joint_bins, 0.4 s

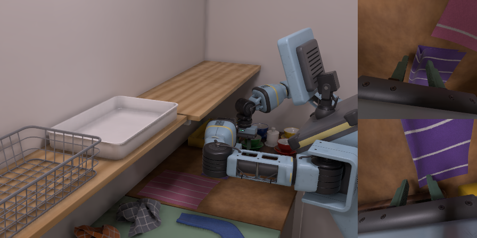R joints 145 42 -116 103 -75 74 -41, 527 -215 40, -1 4 -100, 99 11 0, 40. L joints 125 18 -89 95 -87 77 -8, 511 -18 41, 2 -25 -97, 100 9 0, 40. Torso joints 297. Base. Camera -142 1552 842, 47 -82 -33, -87 -49 0

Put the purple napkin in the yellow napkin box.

124 125 120 128 123 118 124 93 123 123 123 123 124 127 119 93 129 128 128 128
